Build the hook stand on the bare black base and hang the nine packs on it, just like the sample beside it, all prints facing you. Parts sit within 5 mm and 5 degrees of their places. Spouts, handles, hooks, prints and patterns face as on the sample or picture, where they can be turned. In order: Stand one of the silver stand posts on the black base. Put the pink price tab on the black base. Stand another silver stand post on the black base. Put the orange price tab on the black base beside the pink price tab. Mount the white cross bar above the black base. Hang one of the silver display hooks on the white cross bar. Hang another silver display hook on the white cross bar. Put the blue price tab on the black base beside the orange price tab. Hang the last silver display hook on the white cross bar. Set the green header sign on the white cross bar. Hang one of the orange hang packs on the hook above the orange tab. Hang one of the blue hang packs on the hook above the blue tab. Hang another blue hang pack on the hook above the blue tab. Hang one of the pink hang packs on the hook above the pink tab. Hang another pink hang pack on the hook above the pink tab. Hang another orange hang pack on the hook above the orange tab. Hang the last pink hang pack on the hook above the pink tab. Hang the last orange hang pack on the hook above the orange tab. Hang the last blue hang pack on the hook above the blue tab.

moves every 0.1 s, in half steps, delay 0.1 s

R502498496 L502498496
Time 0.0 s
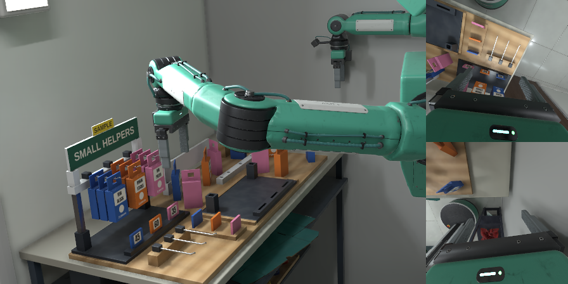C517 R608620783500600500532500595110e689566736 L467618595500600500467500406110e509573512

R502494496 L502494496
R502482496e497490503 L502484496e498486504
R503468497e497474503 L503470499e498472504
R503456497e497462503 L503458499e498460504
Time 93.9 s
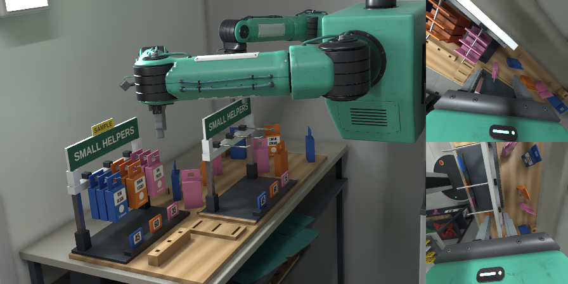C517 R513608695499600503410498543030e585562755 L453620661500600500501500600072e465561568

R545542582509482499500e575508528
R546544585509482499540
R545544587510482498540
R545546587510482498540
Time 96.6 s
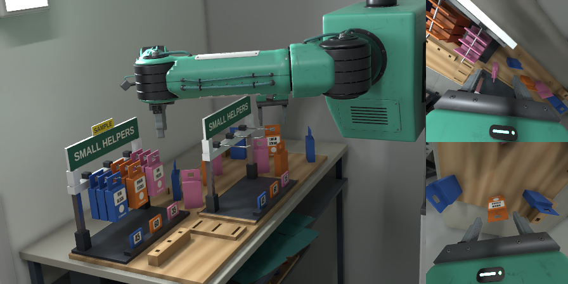C517 R542646762499597524400500497072e633569762 L453620661500600500501500600072e465561568

R502552512
R500552511
R499544508
R500532504
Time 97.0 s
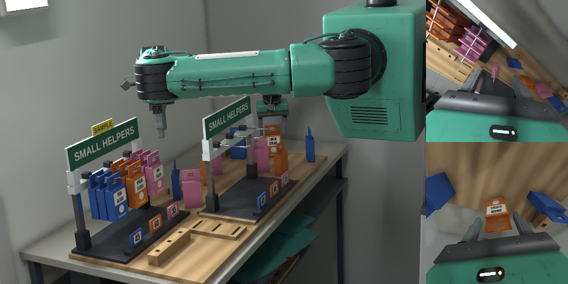C517 R541658765499597524400500496072e630573761 L453620662500600500501500600072e465561568

R502516501
hold
hold
R501496498500500500482
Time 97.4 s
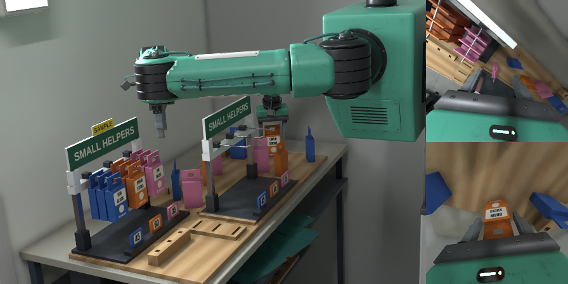C517 R542661766499597525400499496072e630574761 L453620661500600500501500600072e465561568

hold
hold
hold
R502496496
R505486489 L502500501
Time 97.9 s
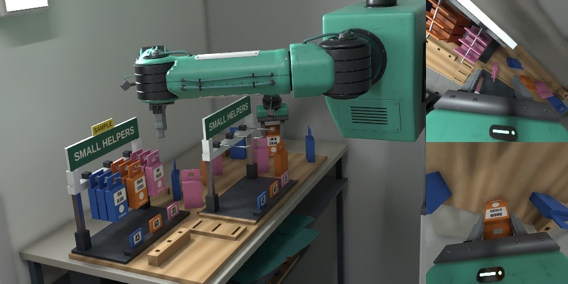C517 R542661766499597524400500496056e630573761 L453620662500600500501500600072e465561568

R511476481 L506506507
R522472459e513486501 L508520517500498504500
R534474436 L512534527501498509500
R543474416500496500500 L515546535500500511500
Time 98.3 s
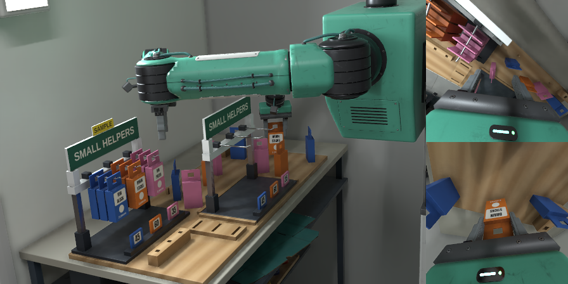C517 R546656758498597525400499496056e634571761 L454624666497600500500500600072e466563572

R547476405500492500500 L516554539500500515500
R547478400498482499500 L516560544501500518500
R545478400496472498500 L518562545500500520500
R542478398497466497500 L519558543501500518500e519518556
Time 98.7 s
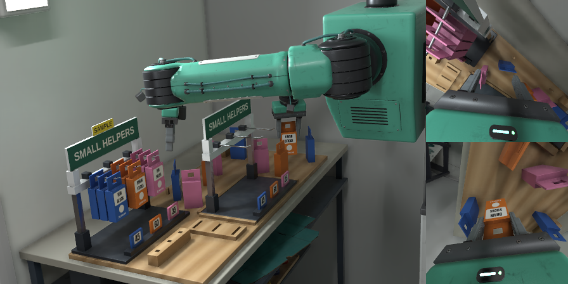C517 R556651737495597523401499483056e641570760 L458637675485599500501501600072e469568583

R536478396496466498500 L519550537502500516500e519518552
R525478395496466498500 L517540527501500513500
R512478396498466499500 L514532517501500509500
R490480398498466499500e430514507 L507516509
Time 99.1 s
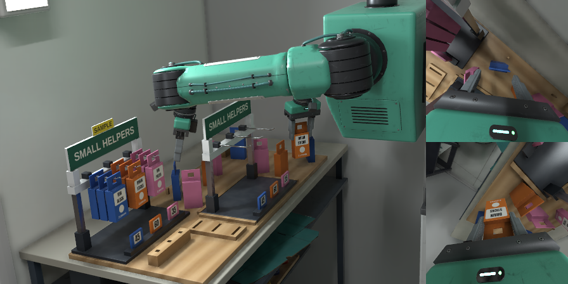C517 R562647716490597520409500459056e638571761 L462647682475597500500500600072e472572591

R468480397498468499500e399518507
R454478400500466500500e380520501
R449478402500466500500 L500498496
R445478405500466500500
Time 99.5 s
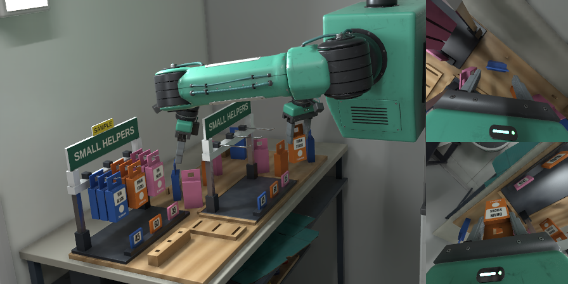C517 R553643695486598517422500437056e614575761 L462647683475597500501500600072e472572592

R443478406501466503500
R440480407501466503500
R440480407501466503500
R442480412501466503500
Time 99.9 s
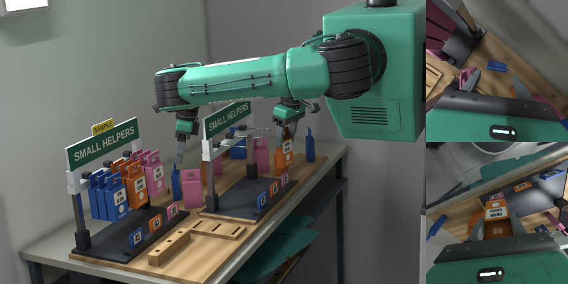C517 R542639678481597514438500422056e592578756 L462647683475597500501500600072e472572592

R447482421504470502500
R459486439502482501500
R473490456499492502500e452494471
R488494477
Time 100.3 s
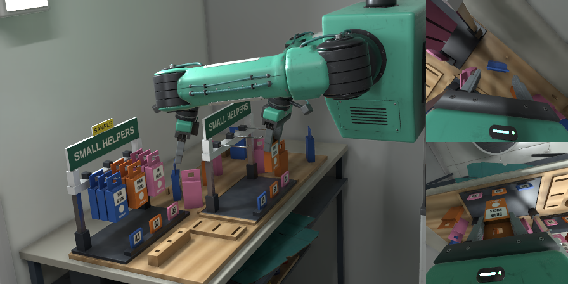C517 R531636662478597512453501412056e569578744 L462647683475597500501500600072e472572592

R497496492
hold
hold
hold
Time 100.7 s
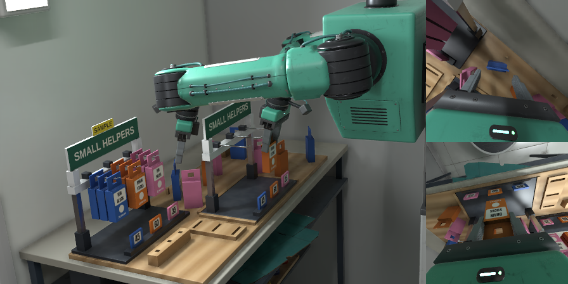C517 R530635661478597512453500412056e568578744 L462647683475597500501500600072e472572591

hold
L502498496
R503500499
L502498496
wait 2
R487498505 L496518498500502500500
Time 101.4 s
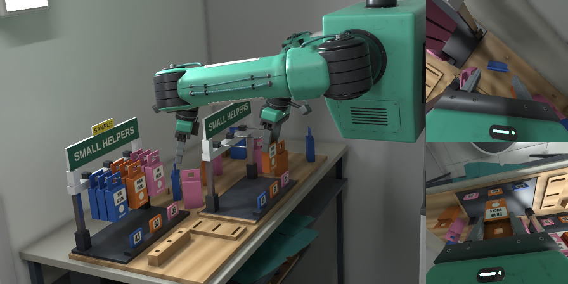C517 R530636661478597512453500412056e568578744 L462647682475597500501500600072e472572591

R472498514 L492540499
R463502519 L487554499
R462506518 L487552499
R456506522 L490544498
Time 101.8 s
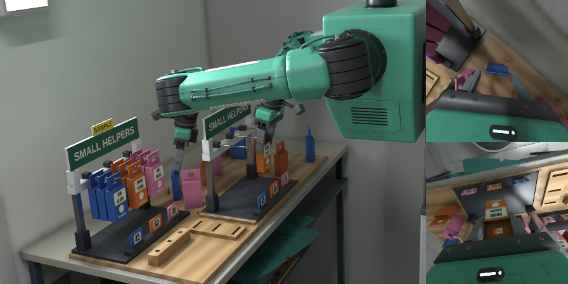C517 R525636664478597512453500412056e569577745 L460655683475597500501500600072e473576592

R450502526 L494530498
R450500524 L499516497
R456500520
R467502516
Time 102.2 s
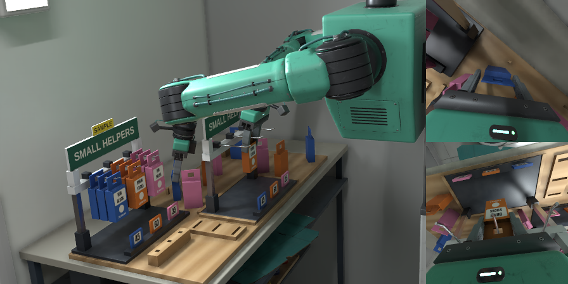C517 R515637669478597512453500412056e570576745 L458662683475597500502500600072e475581593

R476504511
hold
R498500499
hold
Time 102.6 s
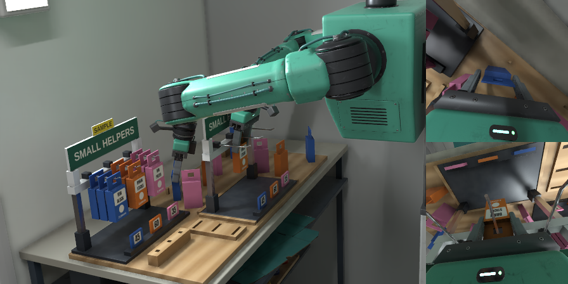C517 R509638672478597512453500412056e569576745 L458662683475597500501500600072e475581593

hold
R501498498500500500517 L501498498500500500482
hold
hold
hold
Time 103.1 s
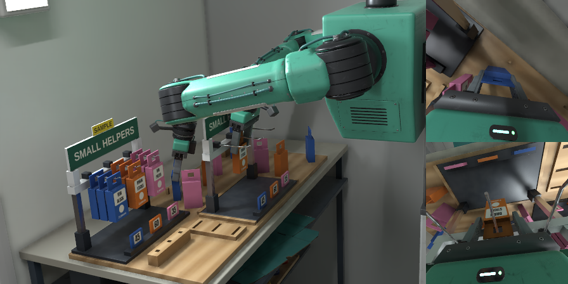C517 R509638672478597512453500412073e569576745 L458662683475597500501500600055e475581593

R503496497 L502494496
R507482494 L502478496
R509464493 L501456494e493470497
R512450492 L503428488
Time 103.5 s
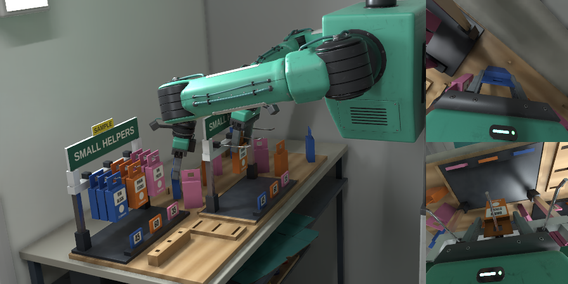C517 R510636672478597512453500412073e569575745 L458659682475597500501500600055e474580593

R514442493 L505408478
R524446499498506499500 L508398466
R536454511494516499500 L509398454
R556462533489524500500 L510402441501506498500
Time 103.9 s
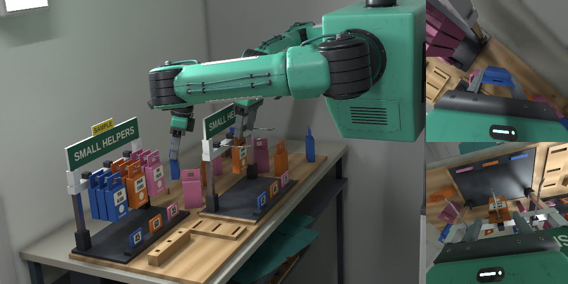C517 R514625672478597511450499413073e570570747 L459640677475597500501500600055e470569587

R572466550487530499500 L511408433501510498500e478448430
R583474560487534499500 L514414426498512499500
R585482565488536497500 L517418420498512499500
R577490574488536497500 L519426415499512497500
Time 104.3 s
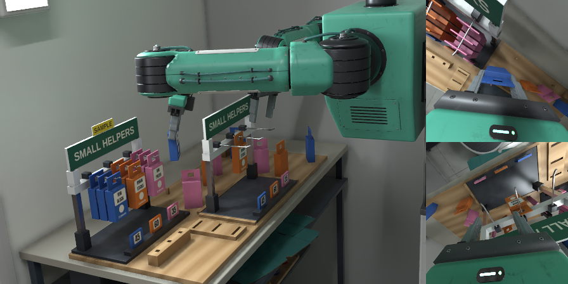C517 R529619683480598507432491427073e588567756 L461621663476597502509500600055e465558571

R562496583488534497500 L523434410500514500500
R541506592489534495500 L536446407500514500500
R521516598489534495500 L547458405498512499500e503478416
R497526599489536495500e571496502 L562478411499512497500e507484427
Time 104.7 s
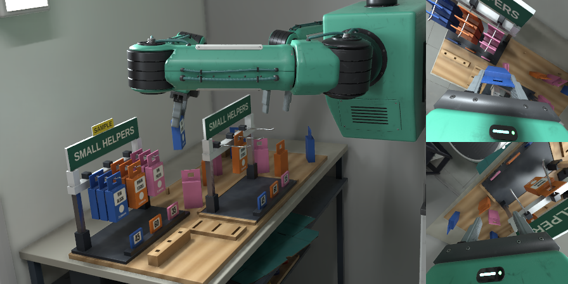C517 R540619702484599502415488448073e617567762 L467608644476597505518499598055e464551552

R480530598491536496500 L574500419499514497500e507498433
R466532594491534496500 L583522429498514499500e505510452
R459536591491534496500 L587538439498512499500e503518468
R455536590491536496500 L592550453498512499500e498528488
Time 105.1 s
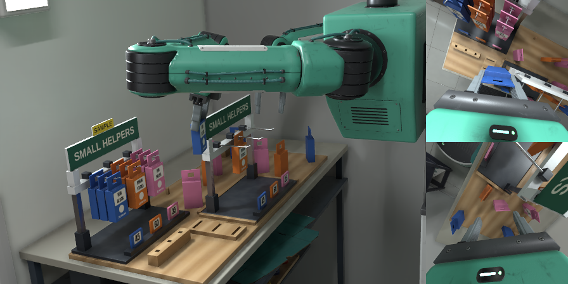C517 R534627726488599497404487476073e628567762 L486610627477597507529500596055e465551536

R454536587492536494500 L592558463500514500500e497532503
R452536586492536494500 L595564477501514498500
R452536586492534494500 L592564494499512497500
R450534587493534495500 L584562523500512500500
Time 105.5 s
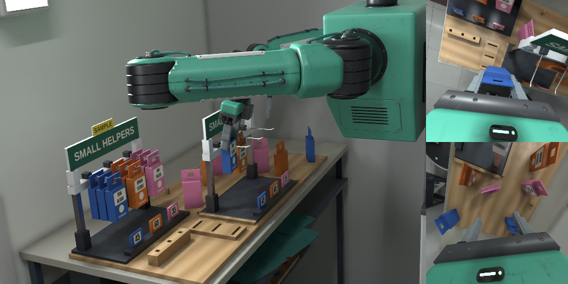C517 R525634743491599493400491500073e623569762 L503621622478597509537499593055e465556538

R450534585494534493500 L575560549500514500500
R453534580494534493500 L558550568500512500500
R455530570494530493500 L539538576500510500500
R464522554495524496500 L524526565500508500500
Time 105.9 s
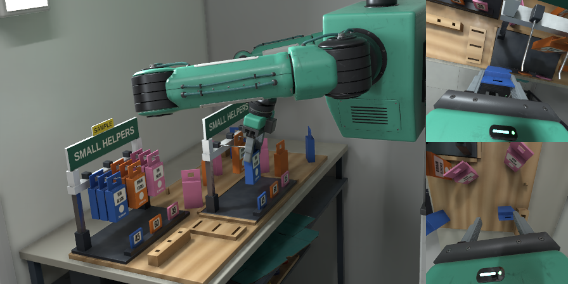C517 R514642761494599489403497525073e612573761 L517634633479597511545500589055e464566559

R474512535497516497500 L513514547
R487502514501508498500 L507504520503502499500
hold
L500498496
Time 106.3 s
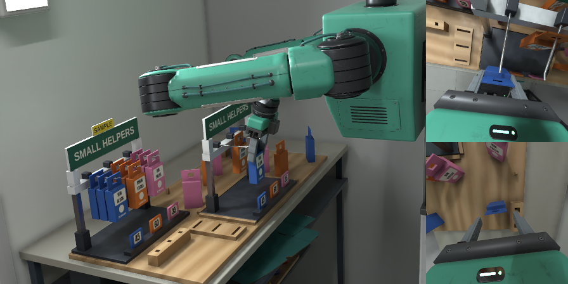C517 R510645769495599487406500535073e604576759 L520637642479597512548500588055e466569571

hold
hold
hold
R501520494 L488498508499500502500
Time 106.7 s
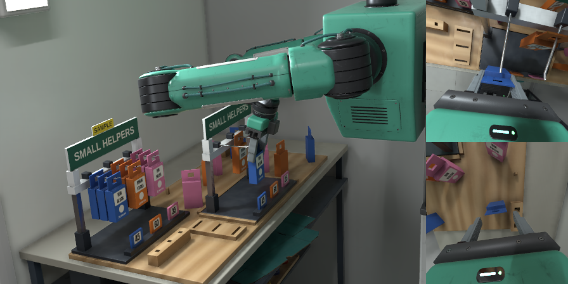C517 R510645768495599488406500535073e604576759 L519637642479597512548499588055e466569570

R500542489e487516494 L476500516
R499556487e483520493 L465504520
R498554488e482524492 L462508518
R499546491e486522492 L454506522500500500500
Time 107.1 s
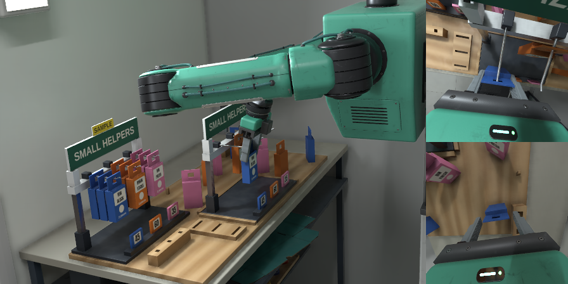C517 R509656767495599488406500535073e603580758 L513638647479597511548500588055e466569570

R501532492499502502500e487518494 L448502525
R501516494 L450498524
R502504496500500500500 L458500521
L467502516
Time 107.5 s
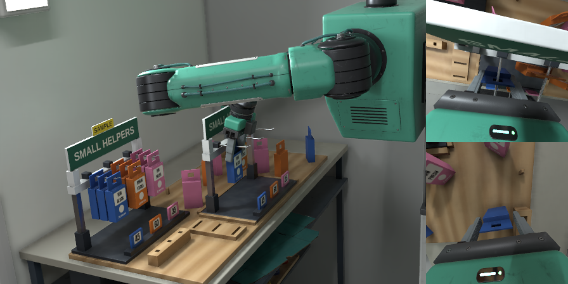C517 R509661766495599487407500536073e602582758 L502639652479597511548501588055e465568568

L476504509
L488502503
hold
hold
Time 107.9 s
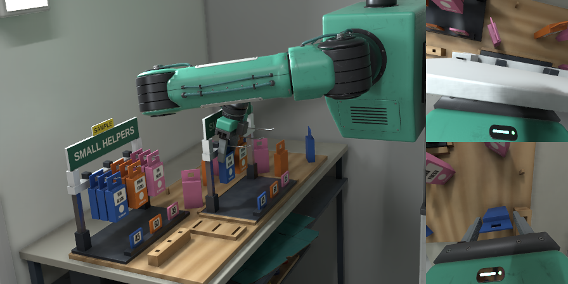C517 R509661766495599487406500535073e602582758 L498639654479597511548500588055e465568568

hold
hold
hold
R500496496
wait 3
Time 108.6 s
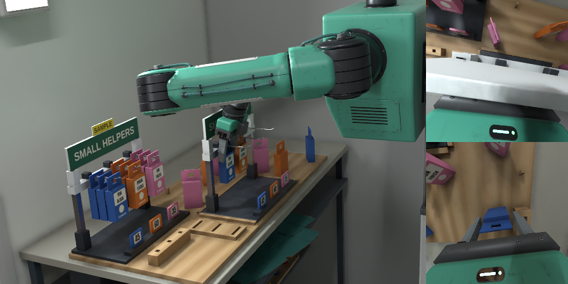C517 R509661766495599487406500535073e602582758 L499639654478597511548500588055e465568568

R501496498500500500482 L502498496500500500516
hold
hold
hold
